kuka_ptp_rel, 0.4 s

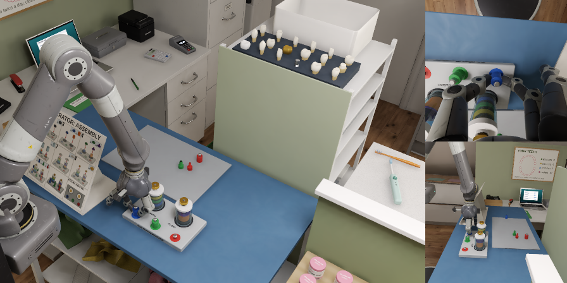R joints 27 31 1 131 0 22 -119, 414 -164 53, 1 4 -100, 14 99 4, 16, tips 0 -20 174, 30 97 176, 0 19 177, -30 95 176. Torso joints 872. Base. Camera -502 -842 1274, 71 31 -63, 44 -90 4

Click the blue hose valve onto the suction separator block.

PTP_REL {A1 -0.02, A2 0.73, A3 0.12, A4 -0.19, A5 0.06, A6 -0.63, A7 0.36}
GRIP(1.3)
